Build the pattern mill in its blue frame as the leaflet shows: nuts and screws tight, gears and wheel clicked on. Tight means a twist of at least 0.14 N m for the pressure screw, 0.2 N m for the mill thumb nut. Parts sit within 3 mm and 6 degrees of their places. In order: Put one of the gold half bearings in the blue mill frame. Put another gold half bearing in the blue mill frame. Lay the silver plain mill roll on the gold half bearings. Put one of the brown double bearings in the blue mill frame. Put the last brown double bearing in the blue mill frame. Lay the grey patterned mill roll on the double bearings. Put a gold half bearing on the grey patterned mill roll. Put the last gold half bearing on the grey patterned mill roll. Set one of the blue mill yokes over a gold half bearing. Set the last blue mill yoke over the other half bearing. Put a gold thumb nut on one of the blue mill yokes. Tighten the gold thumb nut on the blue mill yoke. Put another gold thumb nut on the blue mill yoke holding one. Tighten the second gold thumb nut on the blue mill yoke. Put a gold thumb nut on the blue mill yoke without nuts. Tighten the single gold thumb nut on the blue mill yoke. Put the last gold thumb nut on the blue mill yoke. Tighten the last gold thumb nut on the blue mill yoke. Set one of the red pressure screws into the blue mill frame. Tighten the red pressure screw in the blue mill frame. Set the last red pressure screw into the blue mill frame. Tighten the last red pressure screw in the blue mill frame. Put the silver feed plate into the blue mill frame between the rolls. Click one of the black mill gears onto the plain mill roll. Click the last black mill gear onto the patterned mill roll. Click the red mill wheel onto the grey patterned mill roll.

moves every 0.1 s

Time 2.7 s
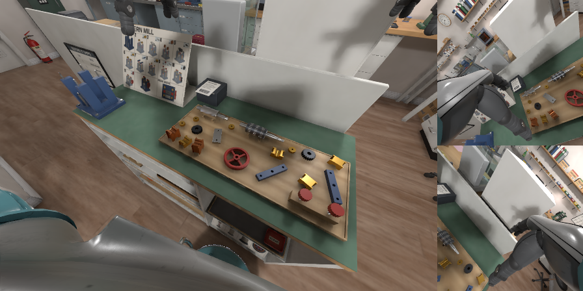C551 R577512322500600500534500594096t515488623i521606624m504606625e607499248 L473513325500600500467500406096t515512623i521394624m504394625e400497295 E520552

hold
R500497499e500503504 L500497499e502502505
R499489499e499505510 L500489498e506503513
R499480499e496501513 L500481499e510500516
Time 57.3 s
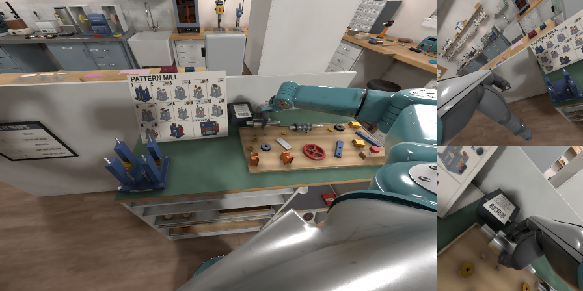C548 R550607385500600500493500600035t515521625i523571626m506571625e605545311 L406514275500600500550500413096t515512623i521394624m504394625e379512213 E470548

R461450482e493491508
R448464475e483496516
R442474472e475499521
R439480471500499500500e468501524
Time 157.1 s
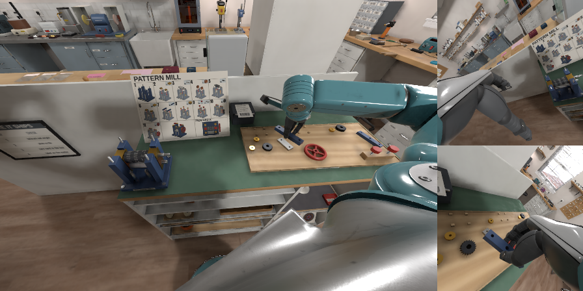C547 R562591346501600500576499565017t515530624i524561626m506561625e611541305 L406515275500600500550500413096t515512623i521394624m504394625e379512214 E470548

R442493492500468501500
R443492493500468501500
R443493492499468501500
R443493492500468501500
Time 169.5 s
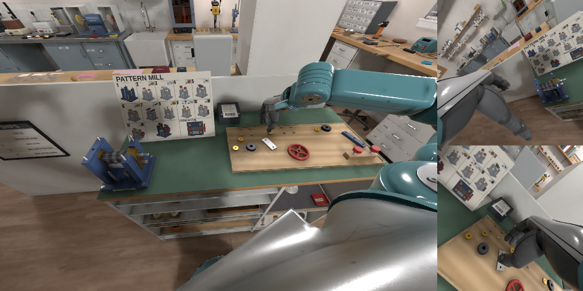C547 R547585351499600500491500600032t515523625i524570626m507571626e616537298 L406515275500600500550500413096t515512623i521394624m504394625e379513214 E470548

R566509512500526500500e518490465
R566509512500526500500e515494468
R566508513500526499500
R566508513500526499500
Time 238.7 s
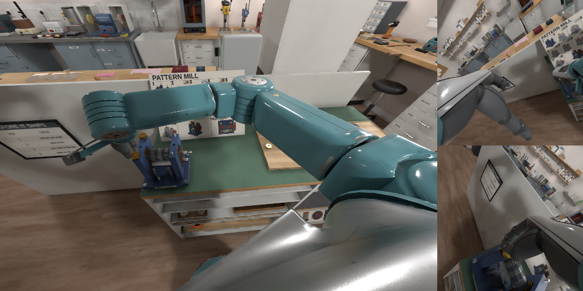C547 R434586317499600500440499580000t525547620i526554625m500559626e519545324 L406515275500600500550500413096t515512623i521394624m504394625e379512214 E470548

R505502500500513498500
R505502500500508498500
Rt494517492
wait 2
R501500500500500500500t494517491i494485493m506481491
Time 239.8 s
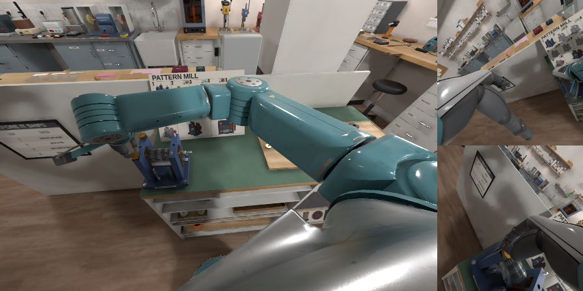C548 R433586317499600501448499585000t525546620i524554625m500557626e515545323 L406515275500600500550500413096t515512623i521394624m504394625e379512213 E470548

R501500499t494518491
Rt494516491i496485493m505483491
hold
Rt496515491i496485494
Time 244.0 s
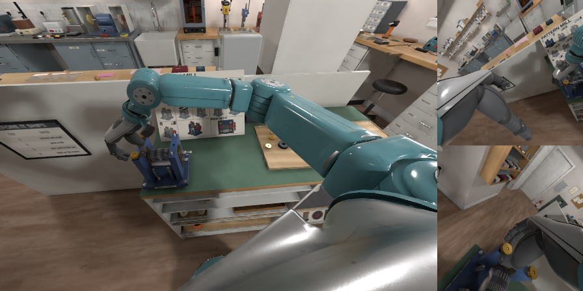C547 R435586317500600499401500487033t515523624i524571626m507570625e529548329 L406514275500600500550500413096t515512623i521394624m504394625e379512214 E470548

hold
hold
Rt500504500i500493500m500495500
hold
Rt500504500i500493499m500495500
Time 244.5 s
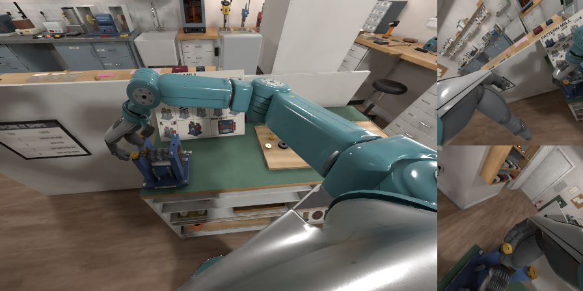C547 R435586317500600500401500487026t515526624i524566626m507566625e529548329 L406514275500600500550500413096t515512623i521394624m504394625e379512214 E470548

Rt500504500i500493499m500495500
Rt500499500i500494500m500495500
Rt500501500i500501500m500499500
Rt501513497i499496498m499495497
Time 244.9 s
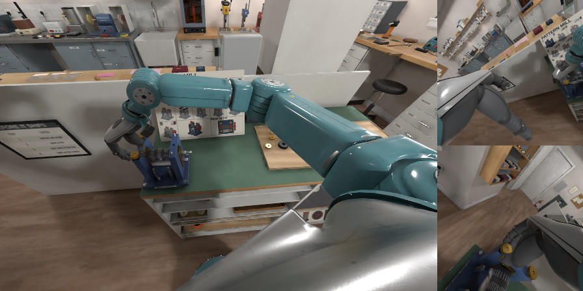C547 R435586317500600500401500487022t515526625i524562626m507563626e530548329 L406515275500600500550500413096t515512623i521394624m504394625e379512214 E470548

Rt502525492i498490496m499490495
Rt503532487i497485494m499485493
hold
Ri497484494m500485493
hold
Rt502530488
hold
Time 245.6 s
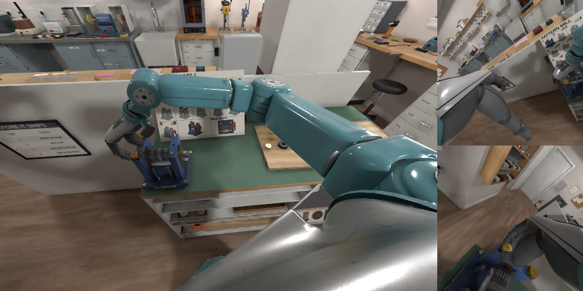C547 R435586317500600500401500488017t516529624i523560625m507562625e530548329 L406514275500600500550500413096t515512623i521394624m504394625e379512214 E470548

R500500500
hold
R500500500500504500500
R500500500500509500500
R500500500500511500500
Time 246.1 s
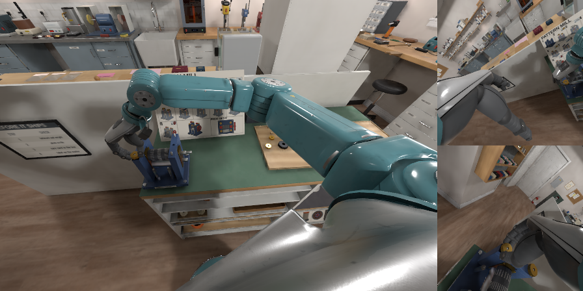C547 R435586317500600500400500496017t515529624i523560625m507562625e530548329 L406514275500600500550500413096t515512623i521394624m504394625e379512214 E470548

R500500499500510500500e501494501
R500500499500510500500t503528489i498487495m498486494
R500500500500511500500t504522493i499491497m498489496
R500500500500511500500
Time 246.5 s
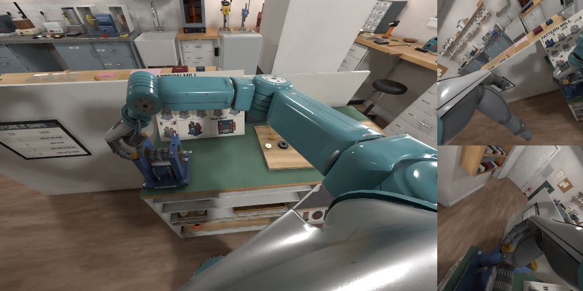C547 R435586317500600499401500511017t512529624i524560625m506563625e530546329 L406515275500600500550500413096t515512623i521394624m504394625e379512214 E470548

R499500500500511500500t506523492i498490497m500488495
R499500500500511500500t507526491i498489496m500486494
R499500500500511500500t508529489i497487495m499485493
R499500500500511499500t509531488m499484493
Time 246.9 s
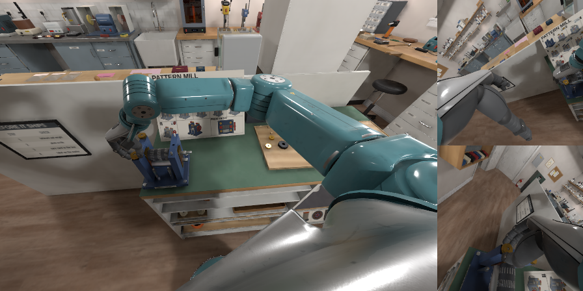C547 R435587317500600499403500526016t510530624i524559625m506563625e529546329 L406515275500600500550500413096t515512623i521394624m504394625e379512214 E470548

R499500500500511499500m499484492
R499500500500511500500t511531488
R500500500500511500500
R500500500500508500500t513531487
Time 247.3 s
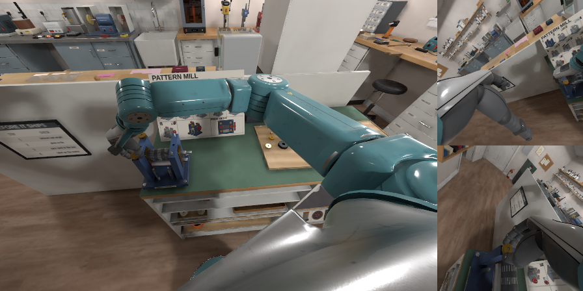C547 R435587317500600499408500540016t509530624i524558625m506563625e527545328 L406515275500600500550500413096t515512623i521394624m504394625e379512214 E470548

R500500500500505500500
R500500500500504500500
R500500500500504500500
R499500500500504500500
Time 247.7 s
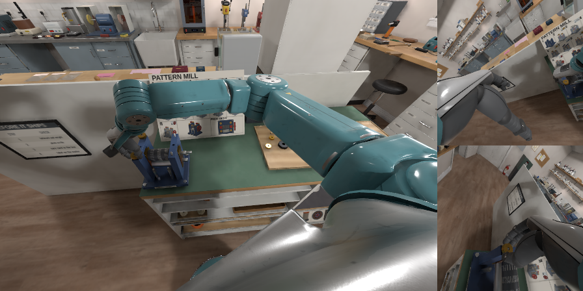C547 R435587317500600499411500545016t510530623i524559625m506563625e527546328 L406515275500600500550500413096t515512623i521394624m504394625e379512214 E470548

R499500500500505500500t514531487i497487495m499483492
R500500500500505499500
R500500500500504499500
R500500500500504500500
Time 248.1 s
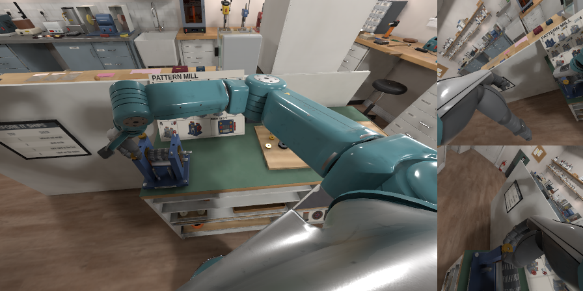C547 R435587317500600499413501550017t511530624i523559625m507563625e526545328 L406515275500600500550500413096t515512623i521394624m504394625e379512214 E470548

R500500500500504500500
R500500500500504500500t515531487
R500500500500504500500
R500500500500505500500
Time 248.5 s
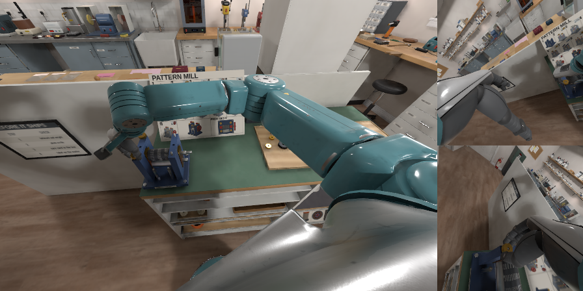C547 R435586316500600499416500554015t520532624i523559625m506563625e525545328 L406515275500600500550500413096t515512623i521394624m504394625e379512214 E470548

R500500500500499500500
Rt497520491i498487494m499482491
Rt492509497i499488496m499485494
hold
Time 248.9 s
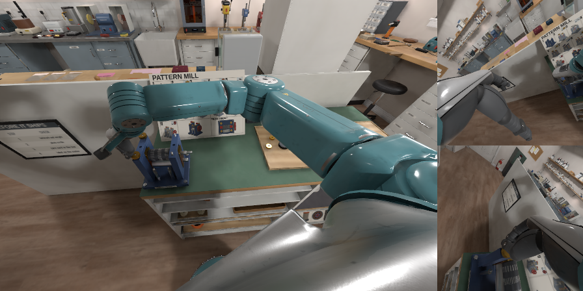C548 R434587317499600499415500553000t527551617i523555624m506558624e525546327 L406515275500600500550500413096t515512623i521394624m504394625e379512213 E470548

Rt492510496i499488496m499485494
R502500499500500500500t492512495i498486495m499483493
Rt492512494
R502500499t492513493i497485494m500483492
Rt492514493
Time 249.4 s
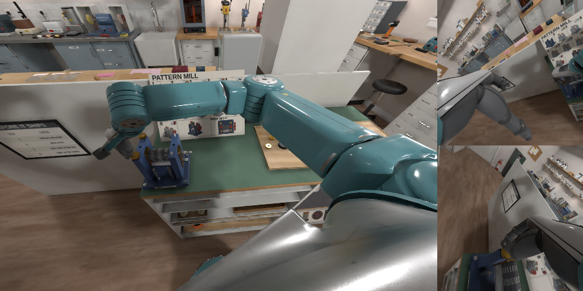C548 R433586317499600500415499553000t527550618i525556625m503556625e525546327 L406515275500600500550500413096t515512623i521394624m504394625e379512213 E470548

R504500499t494513494
R506500499t494502499i496492496m503492495
R507500498t491484504i499504499m503505499
R507500498t489472505i500515500m502514500
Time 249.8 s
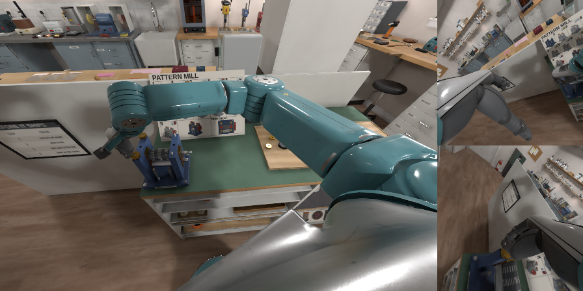C548 R434586317499600499415499553000t527551618i524558625m505558625e526546327 L406515275500600500550500413096t515512623i521394624m504394625e379512213 E470548

Rt489470506m501514500
R506502502500501498500t487469506i499510501m502511500
R503503503t488479502i499503500m501504500
Rt496495501
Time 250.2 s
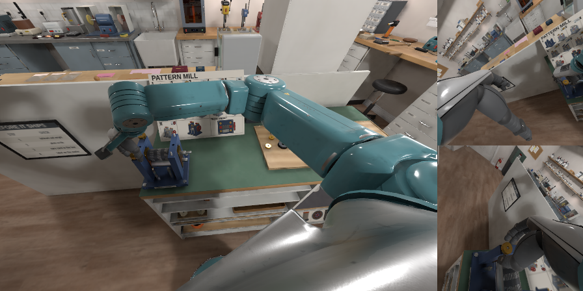C548 R435586317500600499415500553040t514518624i524571626m507572625e525546328 L406515275500600500550500413096t515512623i521394624m504394625e379512213 E470548

R499500499t501504500m500499500
Rt503507500m500499500
Ri500499500
hold
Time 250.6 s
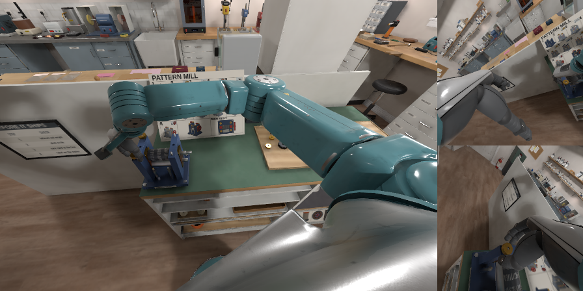C547 R435587317500600499415500553034t515522624i524571626m507571625e525546328 L406515275500600500550500413096t515512623i521394624m504394625e379512214 E470548

hold
hold
R500499500500492500500t500499500
R500499500500485500500t500503500i500498500m500499500
R500500501500482500500t500501500i500500499
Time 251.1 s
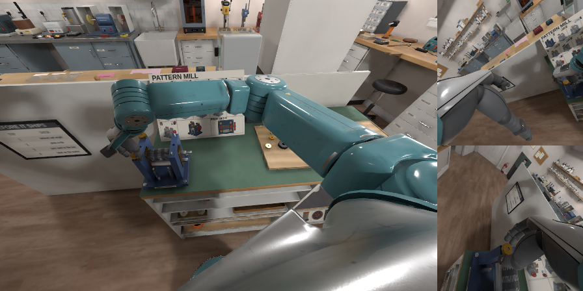C547 R435586317500600499410501544033t515522624i524570626m507571625e527546328 L406515275500600500550500413096t515512623i521394624m504394625e379512214 E470548

R500500501500482501500t500503500i500499500m500499500
R500500500500482501500t500500501i500501500
R501500500500482500500t500499500
R500500500500482500500t500499500
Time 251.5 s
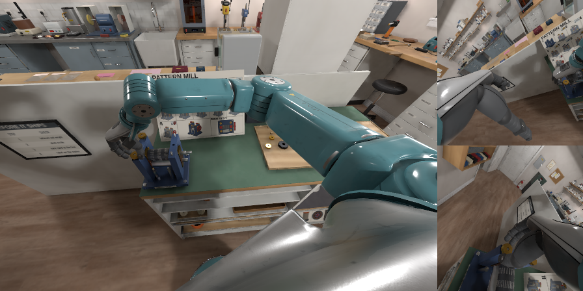C547 R435586317500600500402500519032t515524625i524570625m506570625e530547329 L406515275500600500550500413096t515512623i521394624m504394625e379512214 E470548

R500500500500482500500
R500500500500483500500
R500500500500485500500
R500500500500488500500e500498500
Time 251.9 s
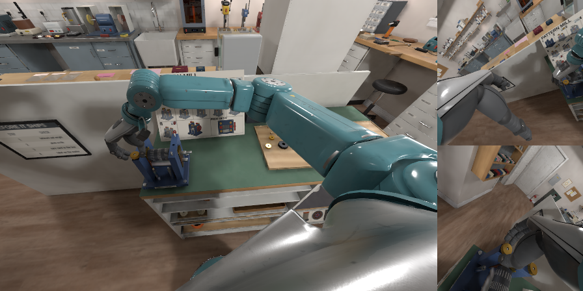C547 R435586317500600500400500495032t515523624i524570625m506570625e530548329 L406515275500600500550500413096t515512623i521394624m504394625e379512214 E470548

R500500500500492500500
R500500501500496500500
hold
R500500500
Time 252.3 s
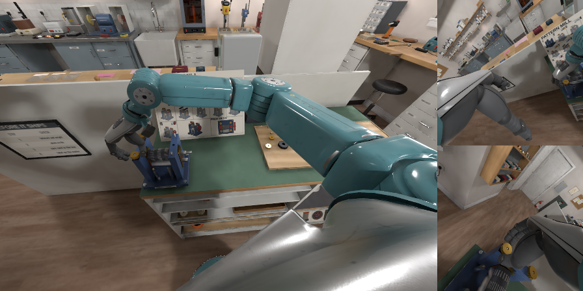C547 R435586317500600500401500487032t515523624i524570625m506570625e530547329 L406515275500600500550500413096t515512623i521394624m504394625e379512214 E470548

hold
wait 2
Rt500505500i500495500m500496500
hold
Rt500505500i500495500m500496500
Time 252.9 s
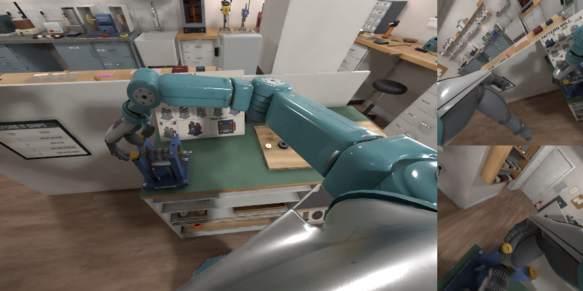C547 R435586317500600500401500487026t515526625i524567625m506567625e530547329 L406515275500600500550500413096t515512623i521394624m504394625e379512214 E470548

Rt500500499i500495500m500496500
Rt500499500i500495500m500496500
Ri500494500m500496500
Ri500494500m500501500
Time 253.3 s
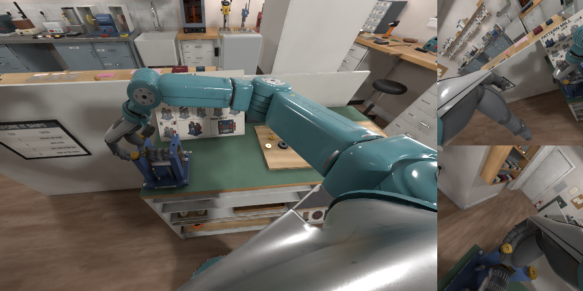C547 R435586317500600500401500487022t515526624i524561626m506563625e530547329 L406515275500600500550500413096t515512623i521394624m504394625e379512214 E470548

Rt501507499i499497499m500498499
Rt502519495i498492497m499492497
Rt502523492i498489495m499489495
Rt502521493m500490496
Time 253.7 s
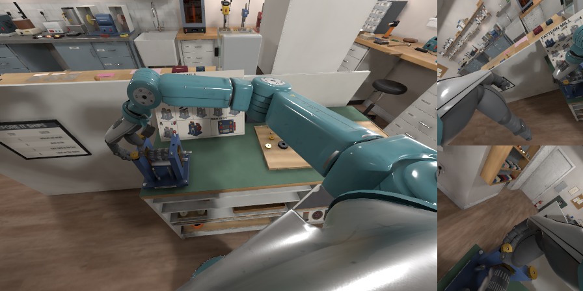C547 R435586317500600500401500487017t515529624i525559625m506562624e530547329 L406515275500600500550500413096t515512623i521394624m504394625e379512214 E470548

Rt502522493i498487495m500489496
Rt502523493
Rt502524492
Rm499489495
Rt502525491i496487495m499488495
R500500500500504500500t503526491
R500500500500508500500i497486495
R500500500501511500500t503527490m500487494
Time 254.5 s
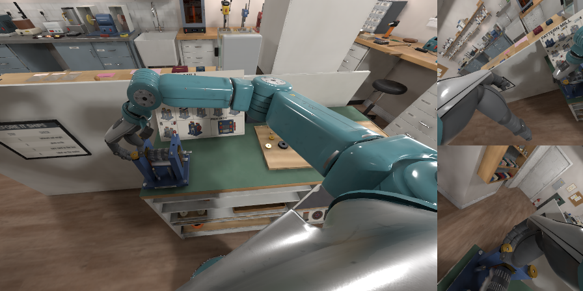C547 R435586317500600500400500492017t514529624i524559625m506562625e530547329 L406515275500600500550500413096t515512623i521394624m504394625e379512214 E470548

R500500500500511500500t504529489i497485494m500486494
R500500500500511500500t506531488m499485493
R500500500500511500500
R500500500500511500500
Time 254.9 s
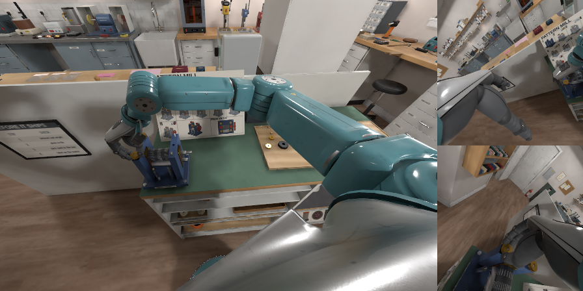C547 R435586317500600500400500508016t512529624i524558625m506562625e530546329 L406515275500600500550500413096t515512623i521394624m504394625e379512214 E470548

R500500500500511500500t508531487m500484492
R500500501500511500500
R500500501500511500500
R500500501500511500500
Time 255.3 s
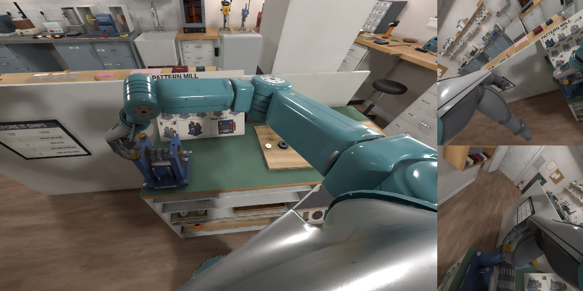C547 R435586316500600500403500524015t514530624i524557625m508563625e529546329 L406515275500600500550500413096t515512623i521394624m504394625e379512214 E470548

R500500501500511499500
R500500501500511499500t506530488i497488495m497481491
R500499502500511500500
R500499502501509500500
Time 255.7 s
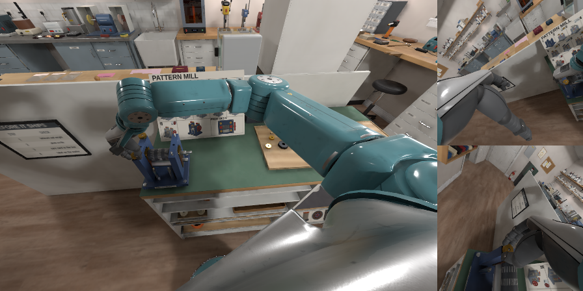C547 R435586316500600500407500538015t511530624i523556624m506564625e528546329 L406515275500600500550500413096t515512623i521394624m504394625e379512214 E470548

R500500502501506500500t510530488
R501500503500505500500
R500500501500499500500
hold
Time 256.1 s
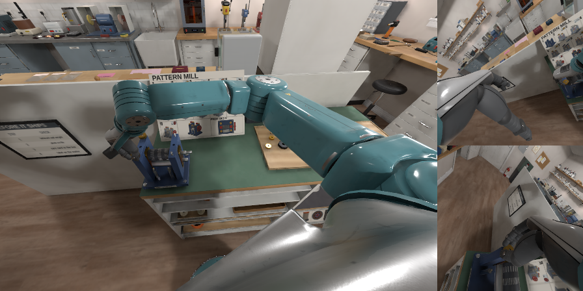C547 R434586316499600500409499542006t521537622i522552623m506563625e527546328 L406515275500600500550500413096t515512623i521394624m504394625e379512214 E470548

Rt499522490i499492497m499478489
Rt496513494i498490496m500484493
Ri498488495
R501500500500500500500t495514494i498487495m496484494
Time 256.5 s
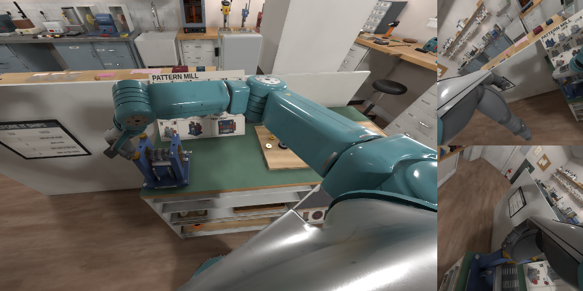C547 R434586316499600500409499541000t524548619i522554624m508560625e527546328 L406515275500600500550500413096t515512623i521394624m504394625e379512214 E470548

Ri498486494m497484493
R503500500i497484494m498484493
Rt496515492m500484492
Rt496515493m500484492
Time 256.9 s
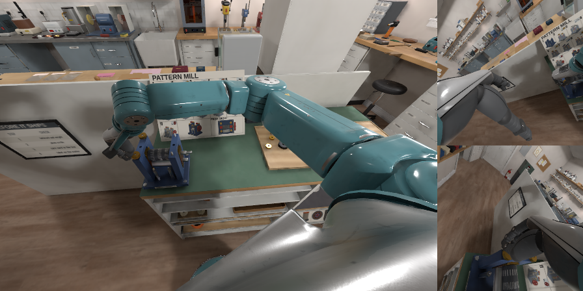C547 R433586316498600500409498541000t523548619i526554625m506558625e527546328 L406515275500600500550500413096t515512623i521394624m504394625e379512214 E470548

R505501501t495507497i496490495m499490495
R507501501500501499500t493491503i497503499m499502499
Rt492476504i498515500m500512500
Rt491473505i500515501m500512500
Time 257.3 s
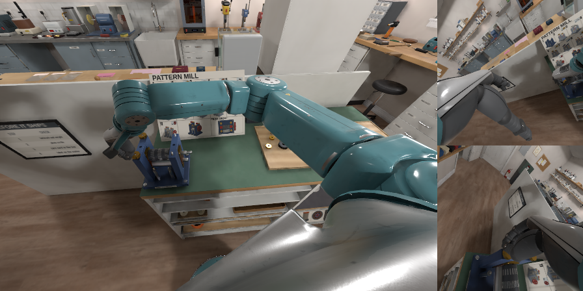C547 R434586316498600500409498541000t523548618i524560625m507562625e527546328 L406515275500600500550500413096t515512623i521394624m504394625e379512214 E470548

Rt490468505i500511500m500510500
R503503503500500499500t490477502m500504500
R500501500t497494501i499501500
Rt501504501i499500500m500499500
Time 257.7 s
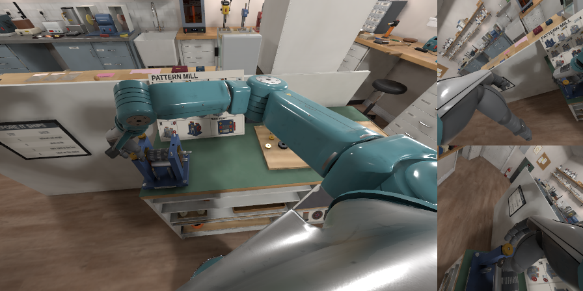C548 R435587316500600500409500542041t512516624i524571625m506572625e527546328 L406515275500600500550500413096t515512623i521394624m504394625e379512213 E470548

hold
Rt502505500
hold
hold
hold
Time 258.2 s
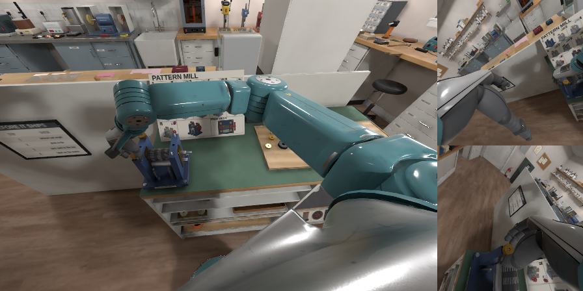C547 R435587316500600500409500541034t515522624i524571625m506571625e527546328 L406515275500600500550500413096t515512623i521394624m504394625e379512214 E470548

R500499500500492500500
R500500501500485500500i500499500
R501500502500482500500
R501500502499482500500
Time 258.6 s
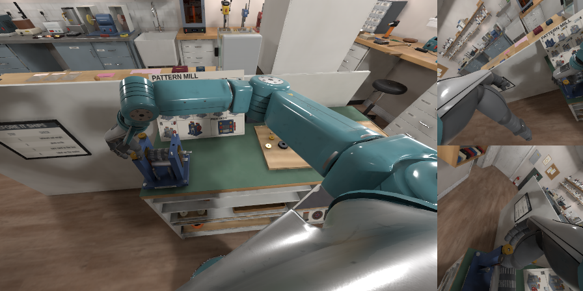C547 R435586316500600500403500525033t515523624i524570625m506571625e529546329 L406515275500600500550500413096t515512623i521394624m504394625e379512214 E470548

R501500501499482500500
R500500501500482500500
R500500501500483500500
R500500501500485500500
